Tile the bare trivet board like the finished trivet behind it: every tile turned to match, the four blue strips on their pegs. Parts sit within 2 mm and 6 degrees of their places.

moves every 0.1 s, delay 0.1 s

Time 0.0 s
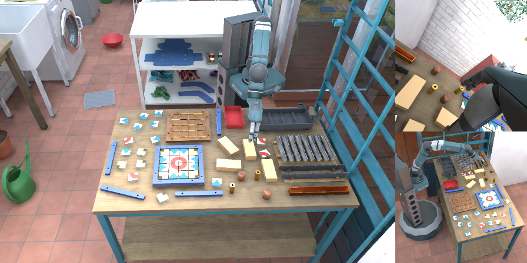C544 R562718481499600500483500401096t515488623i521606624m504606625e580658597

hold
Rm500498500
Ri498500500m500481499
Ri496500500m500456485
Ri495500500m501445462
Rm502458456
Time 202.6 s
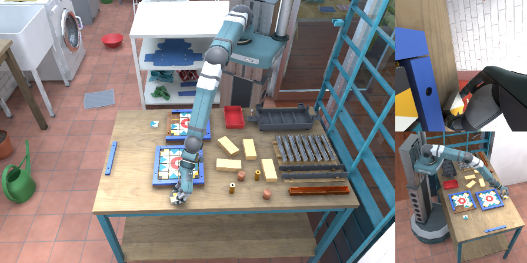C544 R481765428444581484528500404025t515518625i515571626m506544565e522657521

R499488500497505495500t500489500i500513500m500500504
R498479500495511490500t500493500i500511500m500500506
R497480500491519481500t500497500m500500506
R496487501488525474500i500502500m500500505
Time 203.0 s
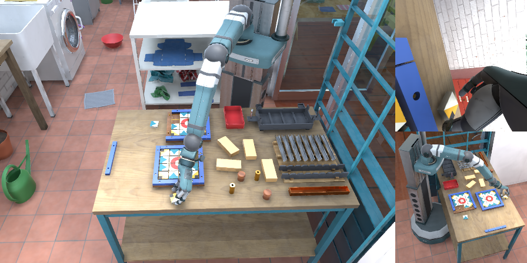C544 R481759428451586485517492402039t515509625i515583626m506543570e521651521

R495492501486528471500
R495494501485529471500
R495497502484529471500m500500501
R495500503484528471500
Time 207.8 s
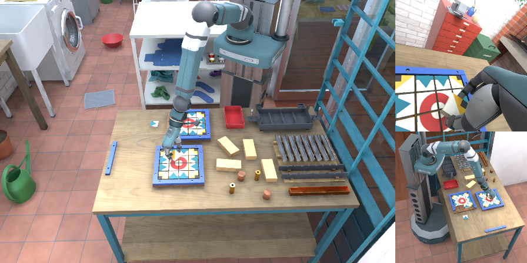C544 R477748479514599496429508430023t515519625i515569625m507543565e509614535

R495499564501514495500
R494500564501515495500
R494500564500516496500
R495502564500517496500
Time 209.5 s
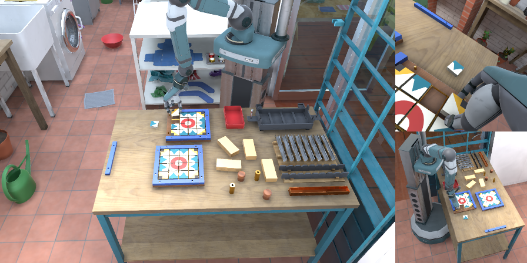C544 R472754554523595479403523496023t516519625i515569625m507544565e484610568

R499502500501498501500
R499504499501497501500
R500506499
R500507499
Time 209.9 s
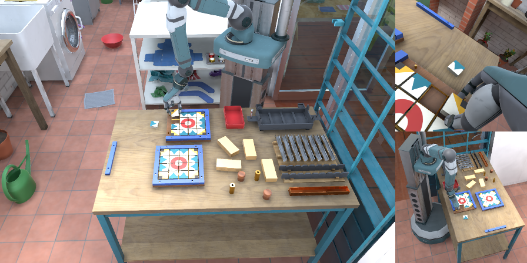C544 R472756554523595481403522494023t516519625i515569625m507544565e483612567

R500507500t500508499
R500507500
hold
hold
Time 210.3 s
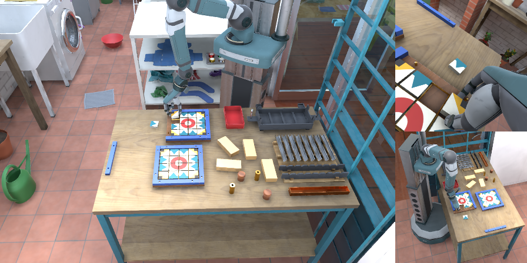C544 R472758554523595481403522494023t515519625i515569625m507544565e482615566

R500500501
hold
R500500500
hold
R500500500t500504499i501496499
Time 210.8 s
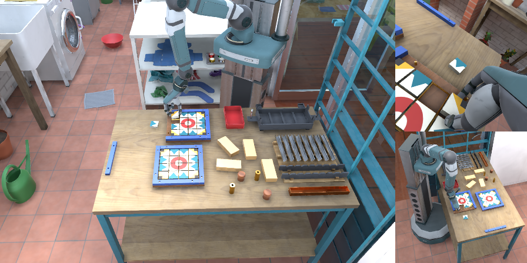C544 R472758554523595481403522494023t515519625i515569625m507544565e482615567

R500501500t501500500i500499500
Rt500498500i500502500
Rt500496500i500504500
R496494496500499501500t500494500i500509500m500500502
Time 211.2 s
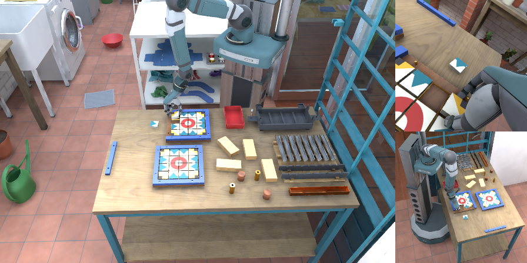C544 R472759554523595481403522494026t516517625i515571625m507544565e482615566

R488484489499499502500t500497500m500499506
R476481478497500502500t499500500i500504500m500499507
R463486464496500503500t500502500i500501500m500500506
R455493456495500504500m500500504
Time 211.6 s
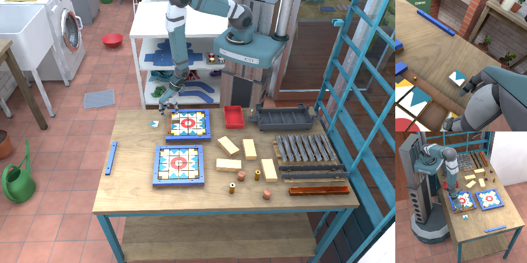C544 R462752544520595477402518493032t515514625i515578625m507543572e486610565

R452497453494500505500t500501500
R452498453494501505500
R452500454494501504500
R451501454494501504500
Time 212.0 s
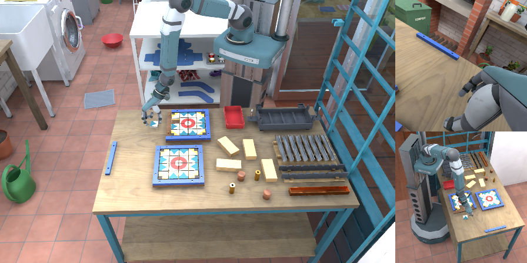C544 R442752524514594470401512492031t515515625i515578625m507543574e486616559

R451503454494502505500
R451504454493502505500
R451505455493502504500
R451506455493502504500
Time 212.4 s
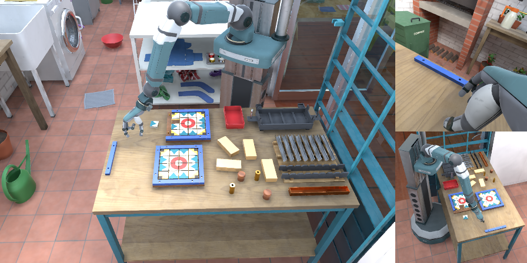C544 R421753504508592461400506494031t515515625i515578625m507543574e484629554

R452508455493502504500
R457512460493502504500
R466515470494502503500
R478512482
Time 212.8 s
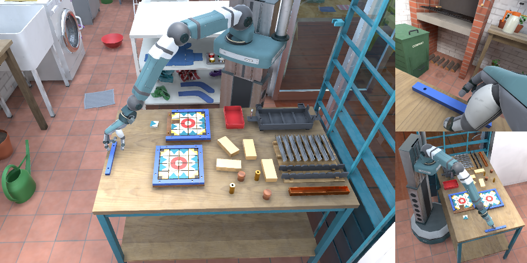C544 R404757486503588453400502496031t515515625i515578625m507543574e483651551

R490506493498501502500
hold
hold
R500501501
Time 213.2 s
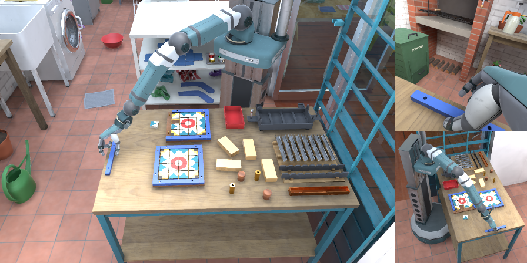C544 R401759484502587452400500497031t515515625i515578625m507543574e483656552

R500501501500500500500
hold
R500501501
hold
hold
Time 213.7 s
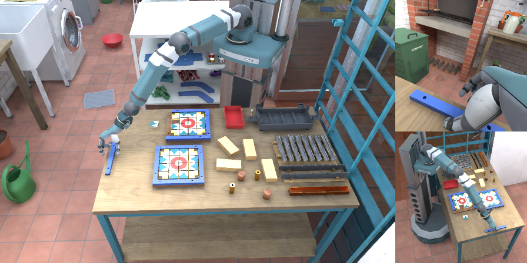C544 R401759485502587452400500497031t515515625i515578625m507543574e483657552

hold
R500505500t500505500i500495500
R500510500
R500512499t500505500i500495500
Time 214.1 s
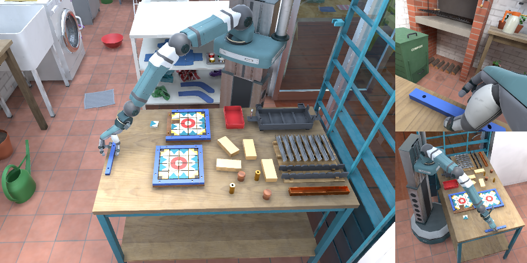C544 R401761485502588452400500497026t515518625i515575625m507543574e484659552

R500510499t500505500i500495500
R500507500t500504500i500495500
R500504501t500505500i500495500
Rt500505500i500495500
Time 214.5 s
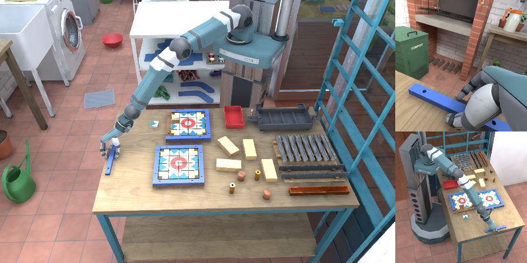C544 R401765484502587452400500497018t516523625i515569626m507543574e484663552

R500500500t500505500i500495500
Rt499505500i500494500
Rt499505500i500494500
Rt499505500i500494500
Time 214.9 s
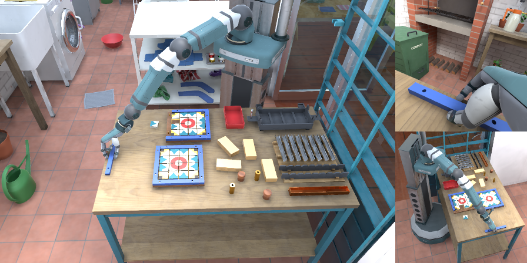C544 R401764484502587452400500497010t516528625i515563626m507543574e484663552

Rt500506500i501494500
Rt500504499i501497499
Rt500507497i501493497m500500499
R500501500t500508497i501493497m500500497
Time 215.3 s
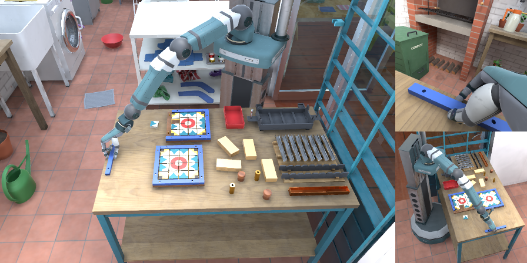C544 R401764484502587452400500497007t515530625i516561626m507543574e484663552

R501499501t500505499i500495499
R506490505i500497499m500500497
R514480512m500500497
R526476523501500500500i501496499
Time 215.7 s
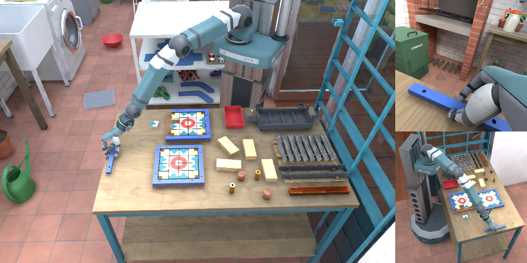C544 R404761487501587451400500497008t515530625i515561625m507543570e483654552

R538479532502499500500
R544483537502499500500
R546485538503499500500t501506498i501493498m500501498
R546488538
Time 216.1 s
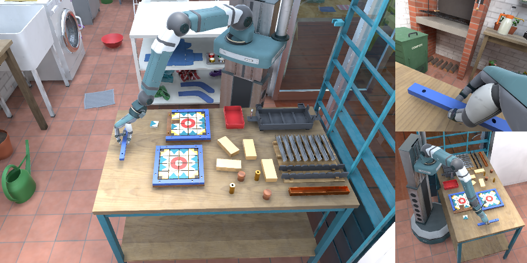C544 R421753502501589454400499496007t515530625i516561626m507544568e484631554

R546489537503499499500t501507498i501492498m500500497
R547491538t501508498m500500497
R547493538502500499500
R547495538502500499500i501492497m500501498
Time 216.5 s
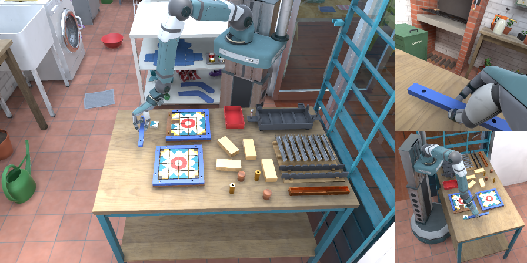C544 R440749519501590456400499496007t516530624i516561626m507544565e486618558

R546497538503500499500m500501498
R546501538
R544505536502500500500
R534511528502500500500
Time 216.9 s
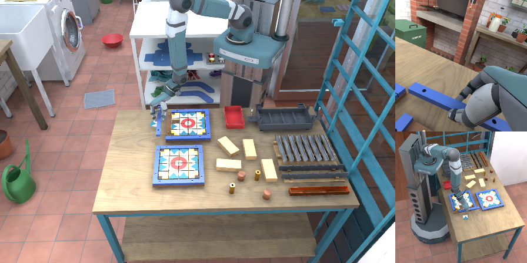C544 R459749535501591459400499496008t516530624i516561625m507545563e486614560

R523516519
R511512509t501507498i501494498
R503505503t500505499i500496499m500499501
R500500500t500504499m500499503
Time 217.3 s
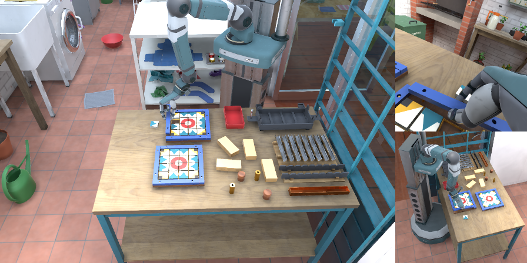C544 R465753540501592460400499496008t516530624i516561625m507545563e484619560

R500500500500500499500m500499504
hold
R500500500500500500500
hold
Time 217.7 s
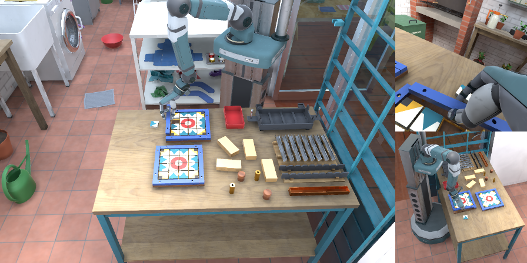C544 R465753540501592461400500496008t515530624i515562625m507544567e484618560

hold
hold
hold
R499499499
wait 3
R501502499
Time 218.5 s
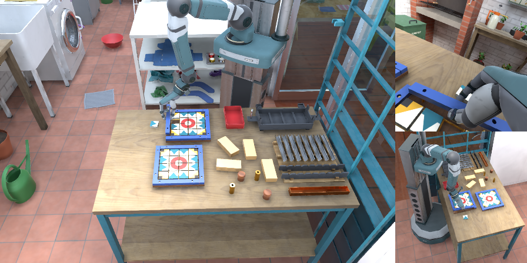C544 R465753540501592461400500496008t515530624i515562625m507544567e484618560

R501504499
R501506499
R500507500
R500504500500501499500
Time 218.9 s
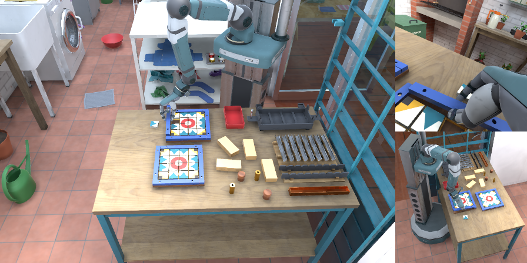C544 R465755540502592460400500496008t515530624i515562625m507544567e483621560

R500501500
R500500500500500500500
hold
R500500500
R500503500
